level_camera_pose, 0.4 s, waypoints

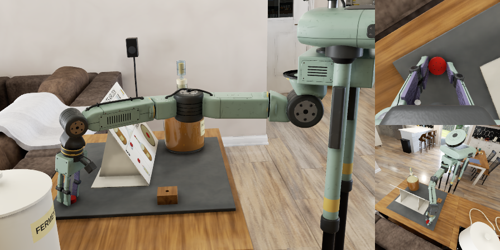R -390 596 1188, -20 97 10, 45 0 89, 38. Base. Camera 633, -1 31 95, 100 4 0
R403649547480597510545500589038 B500500500

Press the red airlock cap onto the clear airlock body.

R403644547480597510545500589001
